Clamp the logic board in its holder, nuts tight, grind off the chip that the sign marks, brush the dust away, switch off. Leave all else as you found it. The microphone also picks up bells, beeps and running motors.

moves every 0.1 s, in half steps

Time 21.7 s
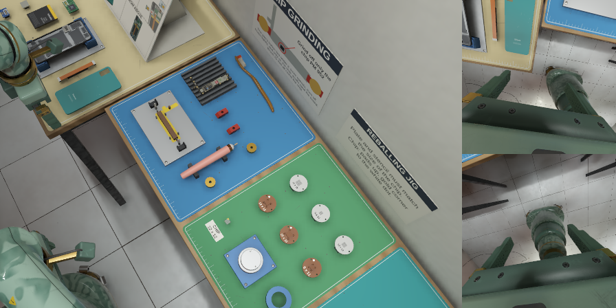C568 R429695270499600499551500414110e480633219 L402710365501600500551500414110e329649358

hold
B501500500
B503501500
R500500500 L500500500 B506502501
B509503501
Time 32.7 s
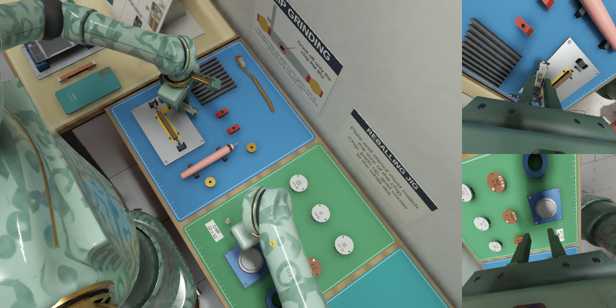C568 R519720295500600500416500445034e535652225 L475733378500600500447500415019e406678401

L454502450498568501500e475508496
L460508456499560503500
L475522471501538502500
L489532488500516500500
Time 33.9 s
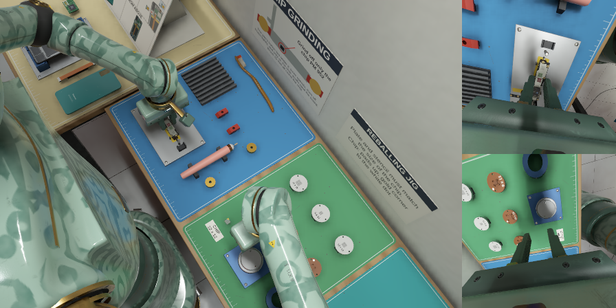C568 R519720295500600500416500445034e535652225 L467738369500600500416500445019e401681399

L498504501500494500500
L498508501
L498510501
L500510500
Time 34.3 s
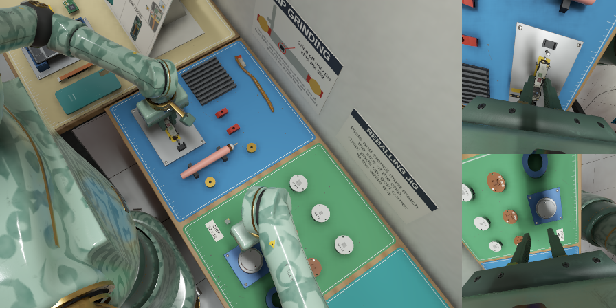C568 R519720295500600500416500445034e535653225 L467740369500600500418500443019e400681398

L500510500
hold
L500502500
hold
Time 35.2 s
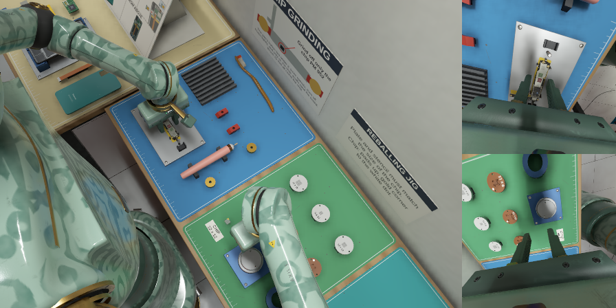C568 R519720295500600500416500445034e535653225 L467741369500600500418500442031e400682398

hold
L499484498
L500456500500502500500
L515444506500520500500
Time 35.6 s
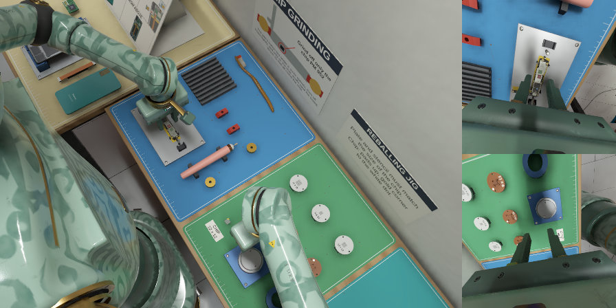C568 R519720295500600500416500445034e535653225 L467736369500600500417500444031e401680399

L539454513500552500500
L557474516500578500496
L564488520500588500500e552498492
L565496519498590501500e551502485
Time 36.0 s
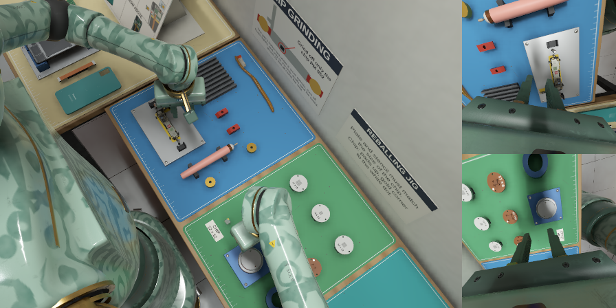C568 R519720295500600500416500445034e535652225 L479731373500600500400500496027e410678400

L566498520500592500500
L566500520499594498500
L566500520499594498500
L564502520499588498500
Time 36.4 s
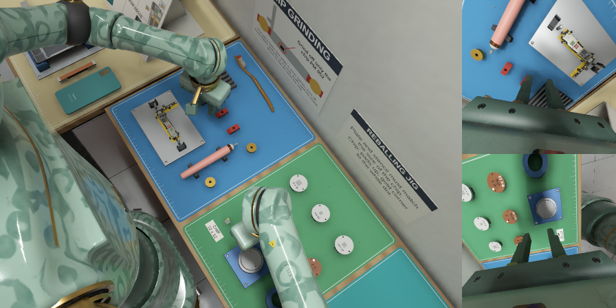C568 R519720295500600500416500445034e535652225 L493731377499600500419500559027e421677397

L558504518499580498500
L544514512501560497500
L522528506501532497500
L505530502
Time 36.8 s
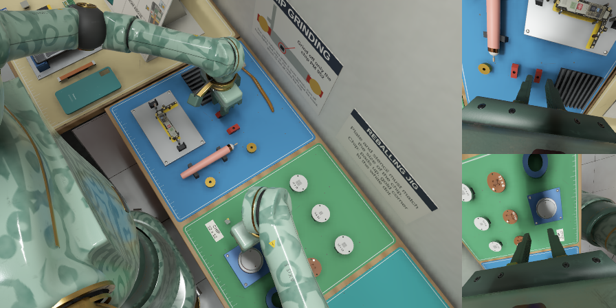C568 R519720295500600500416500445034e535652225 L500735379500600500445500583027e429676394

hold
L498504501502500499500
L498500501
hold
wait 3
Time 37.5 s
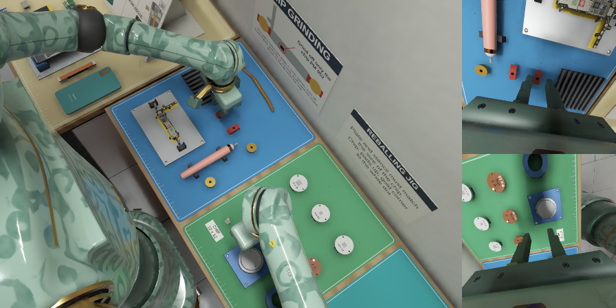C568 R519720295500600500416500445034e535652225 L500736379500600500445500584027e429677393

L502512499
L504526500500498500500
L503530498
L502522499
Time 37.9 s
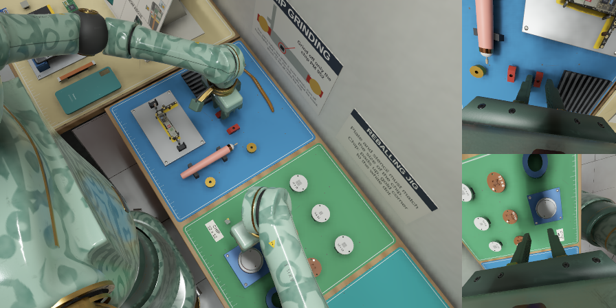C568 R519720295500600500416500445034e535652225 L501741379500600500444500583027e429678391

L500512500
hold
hold
L499498498500500500482
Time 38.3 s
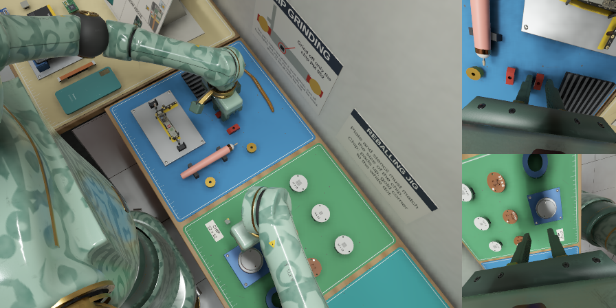C568 R519720295500600500416500445034e535652225 L501742379500600500444500583027e429679391

hold
hold
hold
hold
L498500501500500500496
L498500501500500500504
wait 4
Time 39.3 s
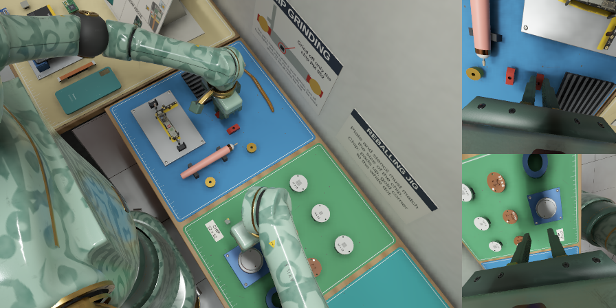C568 R519720295500600500416500445034e535652225 L500742379500600500444500583014e429679391

L500470500500498500500
L496442500500492500500
L473442501500472500500
L448464501500450500500
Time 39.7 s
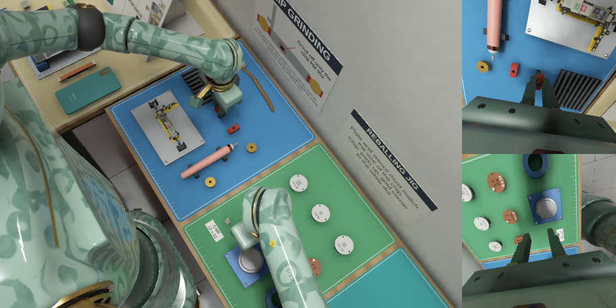C568 R519720295500600500416500445034e535652225 L499734379500600501437500578014e427676395

L436484504500434500500e442506523
L433494503498428501500
L430500502499428503500
L431500504501430502500
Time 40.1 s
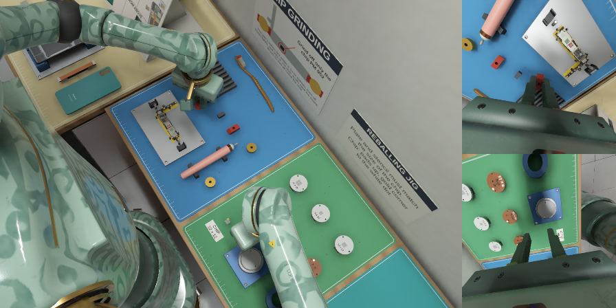C568 R519720295500600500416500445034e535652225 L485732380500600500408500539014e415677399

L431500504500430500500
L433500503498428501500
L432500501498428501500
L433500503501430502500
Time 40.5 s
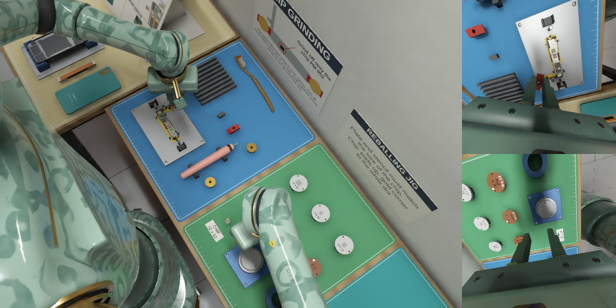C568 R519720295500600500416500445034e535652225 L471732381500600500401500488014e402675403

L437500503501434502500e442492507
L445502503501442502500
L460506502500458500500
L475512500500474500500
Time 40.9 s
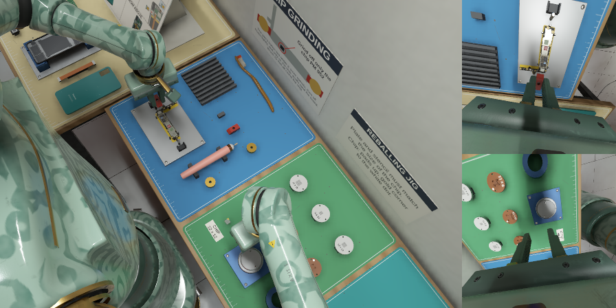C568 R519720295500600500416500445034e535652225 L460732381500600500414500450014e391674405

L488510500500488500500
hold
hold
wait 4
L498500501
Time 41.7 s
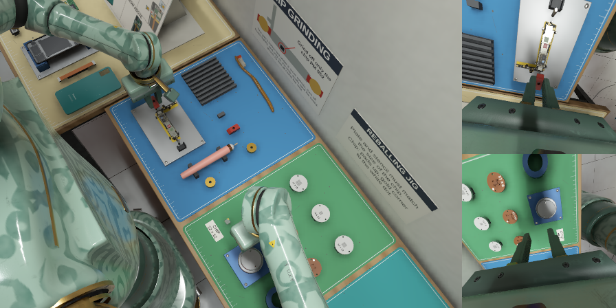C568 R519720295500600500416500445034e535652225 L458734381500600500416500445014e389674404

L499502503500498500500
L499504503
L500506500
L500506500
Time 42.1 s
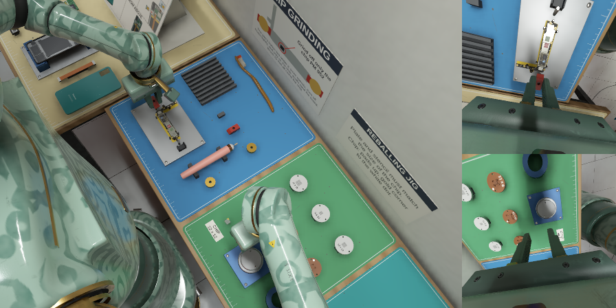C568 R519720295500600500416500445034e535652225 L458734382500600500417500444014e389674404

L500506500
L500506500
L500506500
L500506500
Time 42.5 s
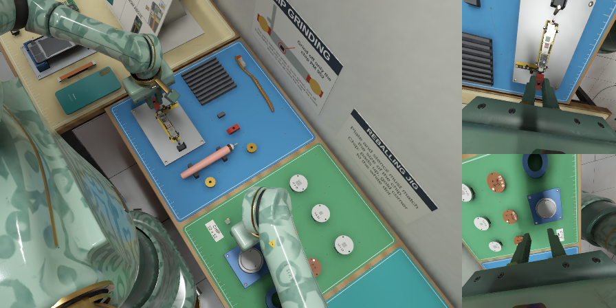C568 R519720295500600500416500445034e535652225 L458736382500600500417500444014e389674404

L498510501
L498510501
L498510501
L500510500
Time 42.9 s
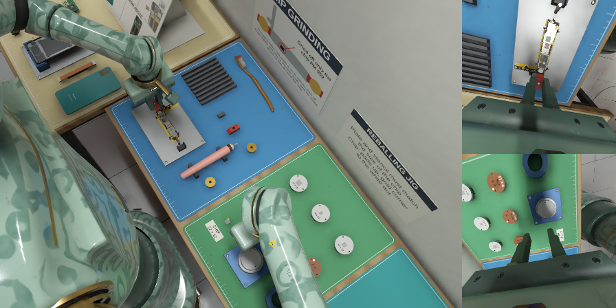C568 R519720295500600500416500445034e535652225 L458738382500600500417500444014e389675403

L500512500
hold
hold
L498500501
hold
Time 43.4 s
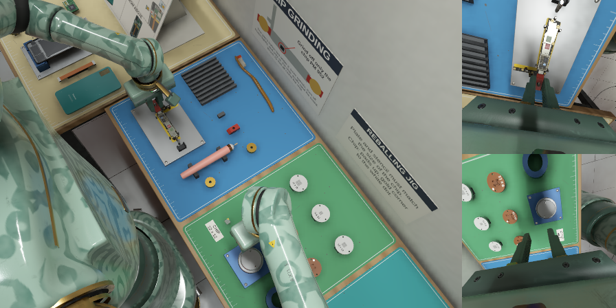C568 R519720295500600500416500445034e535652225 L458739382500600500417500444014e389676403

hold
L500500500500500500513
hold
L500500500
hold
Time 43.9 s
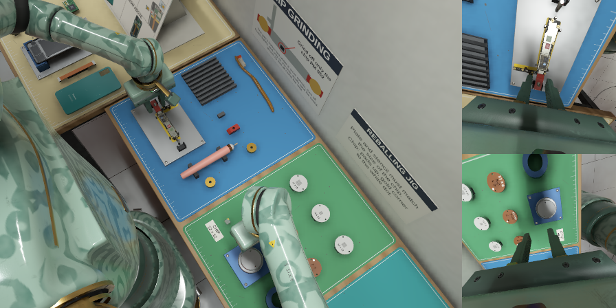C568 R519720295500600500416500445034e535652225 L458740382500600500417500444027e389676403

L500484500
L503458498500498500500
L526450493500478500500
L559464483500446500500
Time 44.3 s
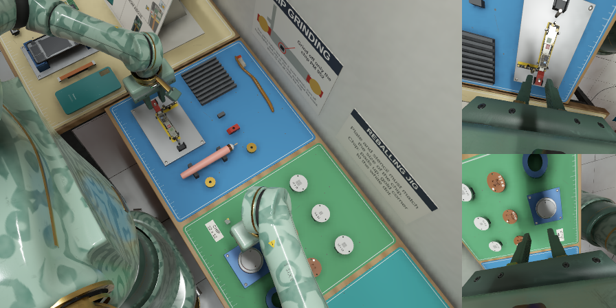C568 R519720295500600500416500445034e535652225 L460733381500600500420501440027e391674404

L585482476500422500500
L596492472501414502500
L598498471500410500500e597524465
L598500471500410500500e594518459
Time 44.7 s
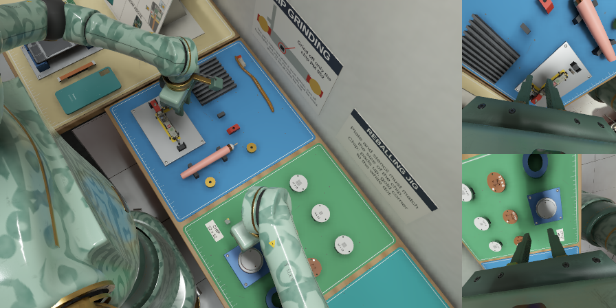C568 R519720295500600500416500445034e535652225 L479731376499600500468500405027e411678399

L596500472500408500500e593510458
L599498473502408499500e591504454
L593502474502414499500
L585506476501422497500
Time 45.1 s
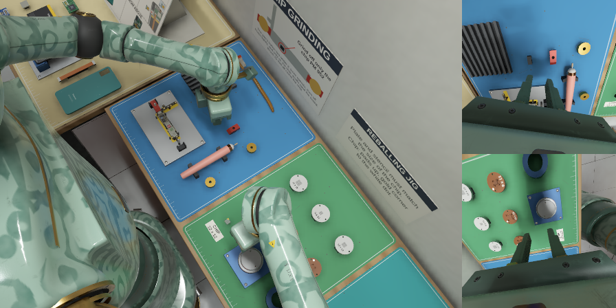C568 R519720295500600500416500445034e535653225 L499731370499600500531500405027e430680390

L561516482501442497500
L530528492501470497500
L506528499
L498516501
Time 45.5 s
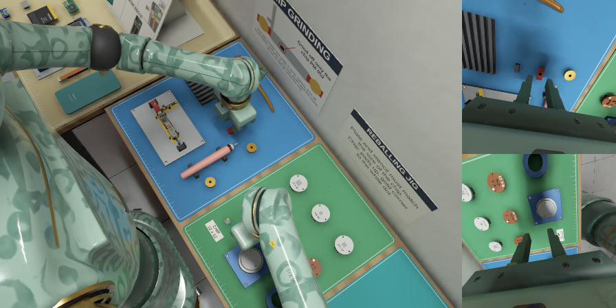C568 R519720295500600500416500445034e535653225 L508736368499600500555500417027e437680383

hold
hold
hold
hold
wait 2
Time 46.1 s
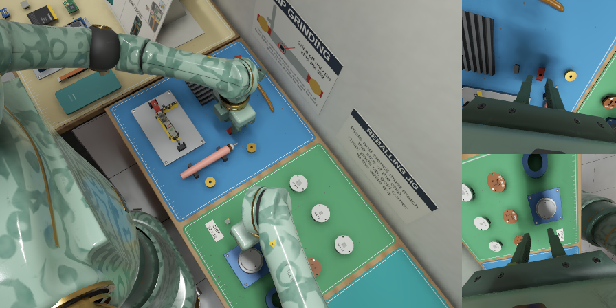C568 R519720295500600500416500445034e535653225 L508736368500600500555500417027e437680383

L501514497
L503526496
L501530497
L499524498
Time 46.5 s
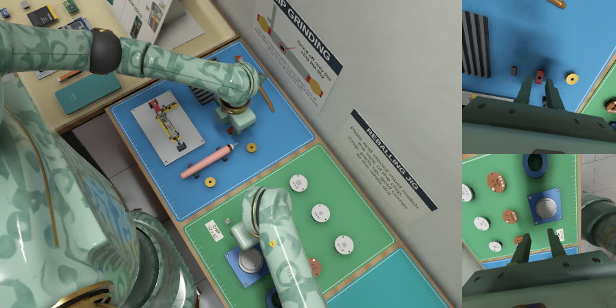C568 R519720295500600500416500445034e535653225 L508740367500600500555500416027e437681382

L499514498
L499504498
hold
L498500501500500500482
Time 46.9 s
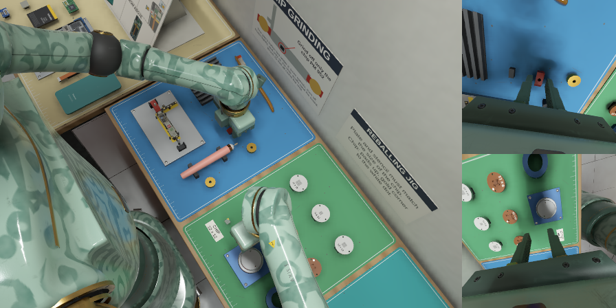C568 R519720295500600500416500445034e535652225 L508742367500600500555500416027e437682381

hold
L500498500
hold
hold
hold
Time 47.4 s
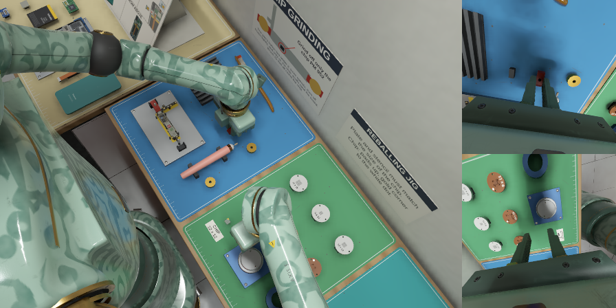C568 R519720295500600500416500445034e535653225 L508742367500600500555500416014e437681381

L498470501
L495442498500506500500
L478444494500528500500
L459464488500552500500
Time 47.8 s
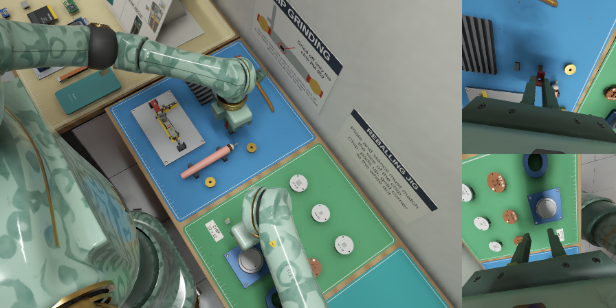C568 R519720295500600500416500445034e535652225 L505733367501600500544500410014e435680385

L448482488501566502500
L445494487499572503500
L444500485499572503500
L443500484498572501500
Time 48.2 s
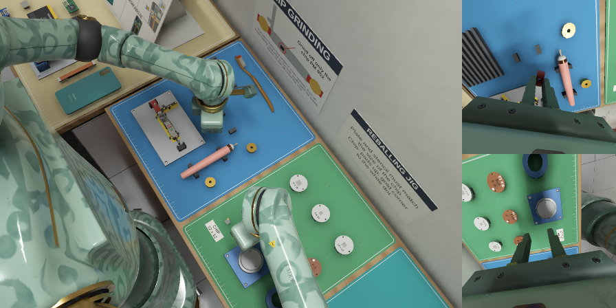C568 R519720295500600500416500445034e535653225 L494732364500600500494500400014e427681390

L444500485500572500500
L444500485500572500500
L446500484498570501500e461506512
L446500484499570503500e462506510
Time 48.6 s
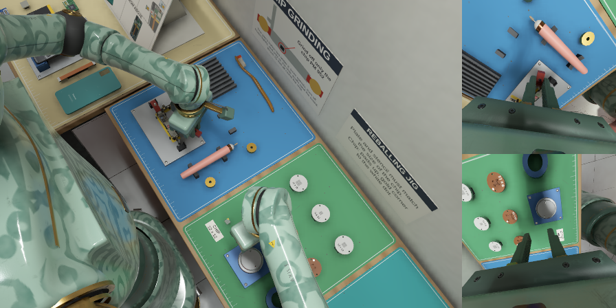C568 R519720295500600500416500445034e535653225 L482732361500600500445500416014e419682394

L449500487501566502500
L453500489500560500500
L466506492498542501500
L478512494498526501500
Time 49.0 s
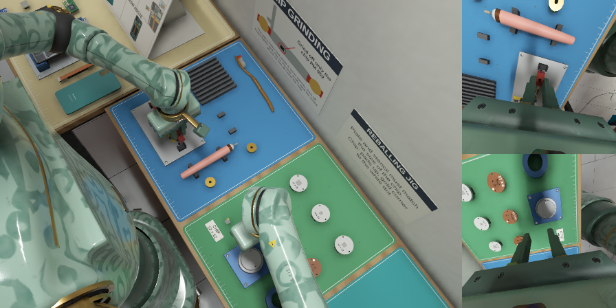C568 R519720295500600500416500445034e535653225 L474733359500600500418500442014e412682396

L492510498500512500500
hold
hold
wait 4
L499502498
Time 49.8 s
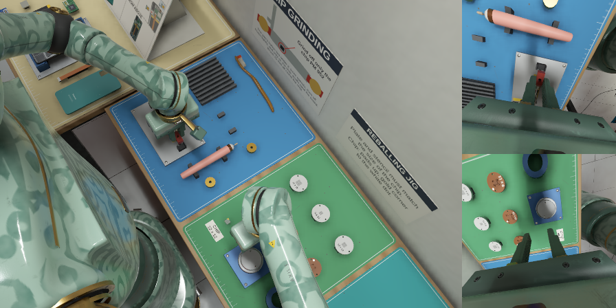C568 R519720295500600500416500445034e535653225 L473734359500600500417500445014e411682395

L499504498
L499506498
L500506500
L500506500
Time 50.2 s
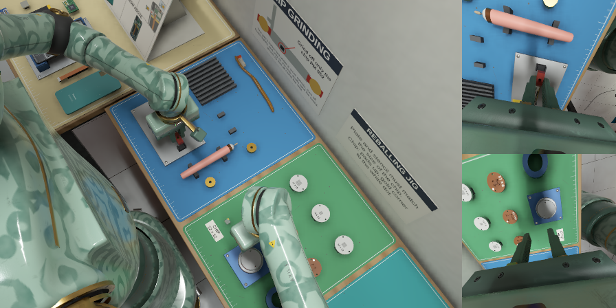C568 R519720295500600500416500445034e535653225 L473735358500600500417500445014e411683395

L499504498
L499506498
L500506500
L500508500
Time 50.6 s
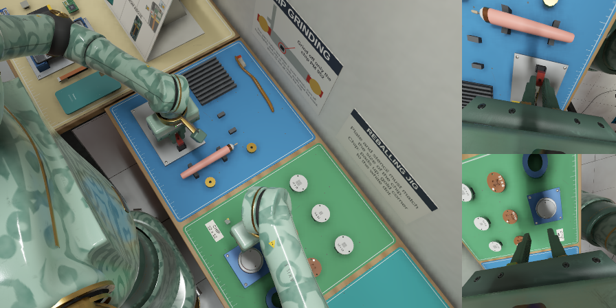C568 R519720295500600500416500445034e535653225 L473736358500600500417500445014e410683394

L500508500
L498510501
L498510501
L500510500
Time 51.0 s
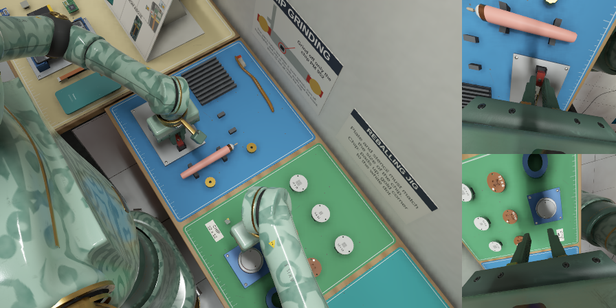C568 R519720295500600500416500445034e535653225 L473739358500600500417500445014e410684394

L499510498
hold
L500502500
L500500500
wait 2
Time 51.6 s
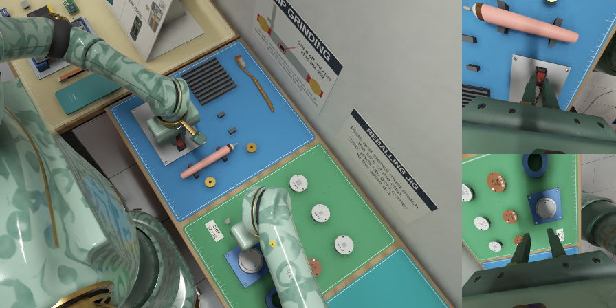C568 R519720295500600500416500445034e535653225 L473740358500600500417500445014e410684393

L500500500500500500517
hold
hold
hold
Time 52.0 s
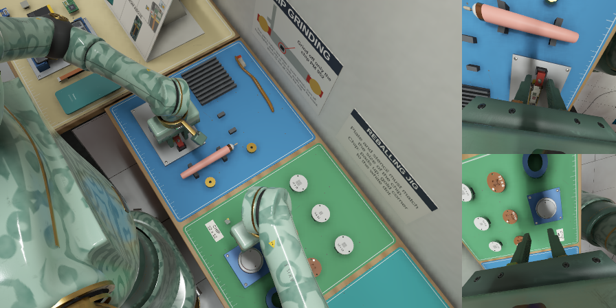C568 R519720295500600500416500445034e535653225 L474740358500600500417500445031e410684393

L501484497500498500500
L502454495500496500500
L519446476500482500500
L544462448500460500500
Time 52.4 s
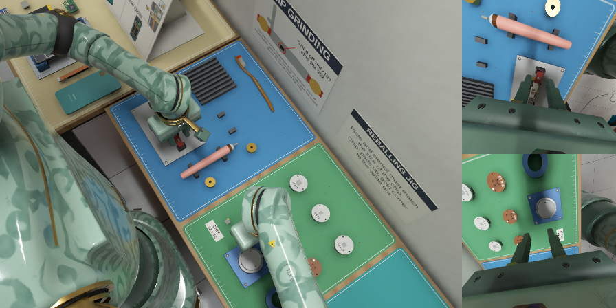C568 R519720295500600500416500445034e535652225 L476732355500600500422500437031e413683395

L562484422501442502506e582514445
L569496414501434502500e586516432
L565502416502436499500e577512428
L561508425502442499500e564508430
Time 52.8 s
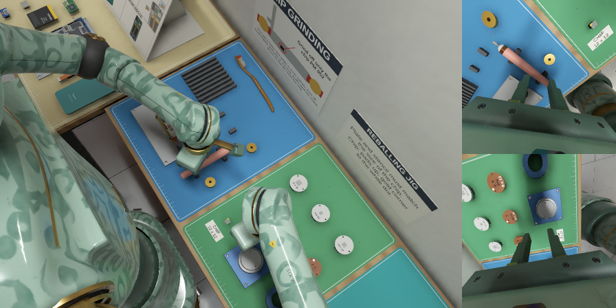C568 R519720295500600500416500445034e535652225 L490731338499600500457500410037e430685382

L544518444499456498500
L523534471499476498500
L505534493
hold
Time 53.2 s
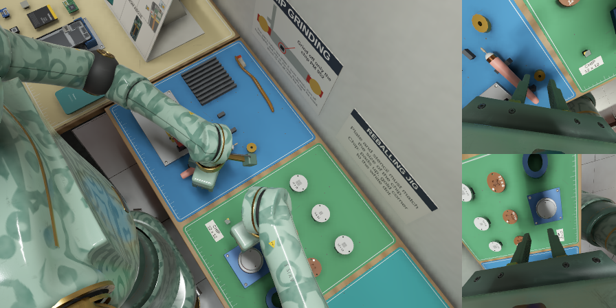C568 R519720295500600500416500445034e535652225 L495737332500600500472500404037e435687373

hold
hold
hold
hold
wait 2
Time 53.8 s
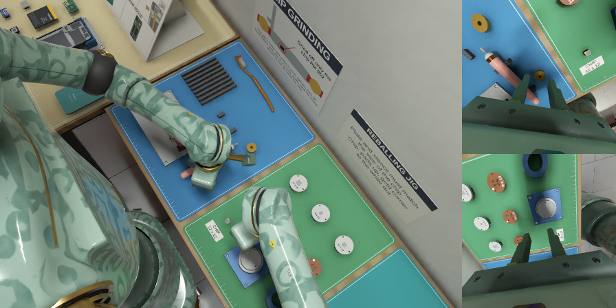C568 R519720295500600500416500445034e535652225 L494737332500600500472500404037e435687373

L499516498
L498530497
L498534497
L499526498
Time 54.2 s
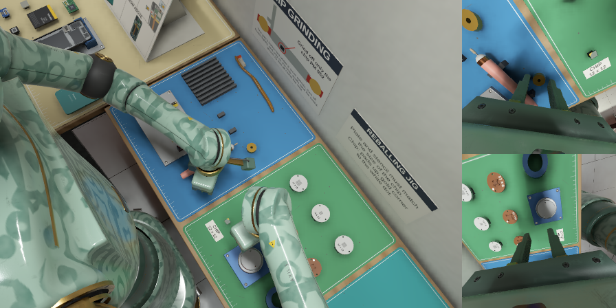C568 R519720295500600500416500445034e535652225 L494743332500600500472500404037e434688372

L499514498
L499504498
hold
hold
L498500501500500500463
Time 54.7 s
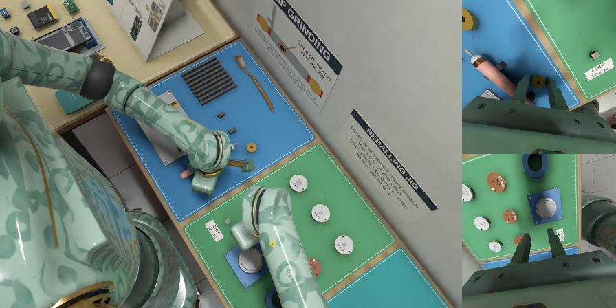C568 R519720295500600500416500445034e535652225 L494744332500600500472500404036e433689371

hold
L500498500
hold
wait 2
L500470500
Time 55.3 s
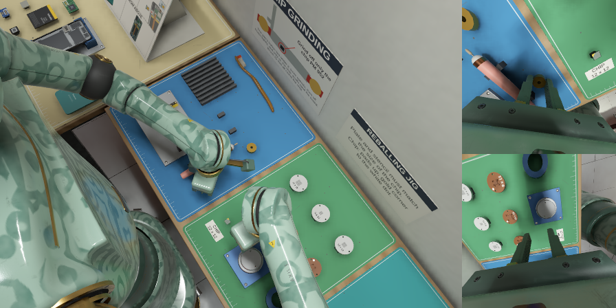C568 R519720295500600500416500445034e535652225 L494744332500600500472500404025e433689371

L497444502500496500500
L486438517500478500500
L475452532501456502500
L465470544501440502500
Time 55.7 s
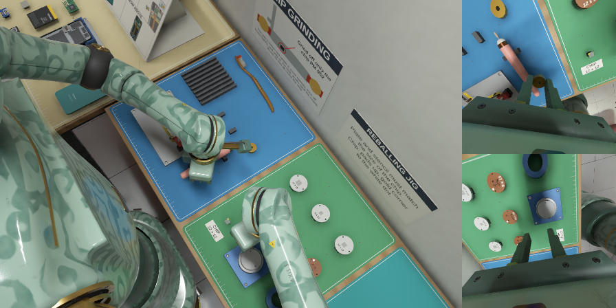C568 R519720295500600500416500445034e535652225 L491732336500600500492500400025e433687376

L461490549500434500500
L459500550500432500500
L459500550500430500500e448504531
L459498550501430502500e449502528
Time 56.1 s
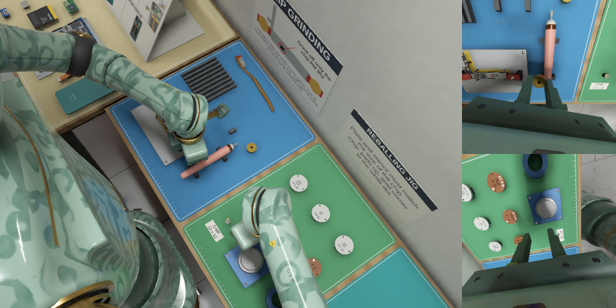C568 R519720295500600500416500445034e535652225 L482732347500600500541500409025e423687384

L459500550501432502500
L462500546501436502500
L468502541500444500500
L477508529500460500500
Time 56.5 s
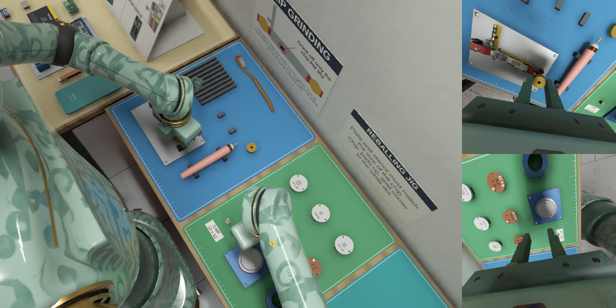C568 R519720295500600500416500445034e535652225 L475732356500600500576500435025e413686390

L486514517500476500500
L492510507
hold
L500500500502500499500
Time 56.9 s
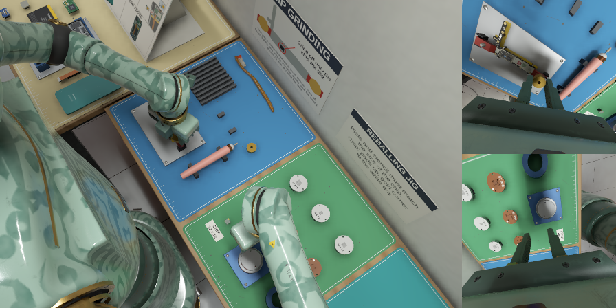C568 R519720295500600500416500445034e535652225 L474734357500600500580500440025e410686391

hold
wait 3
L499498498
L500498496
L502500495
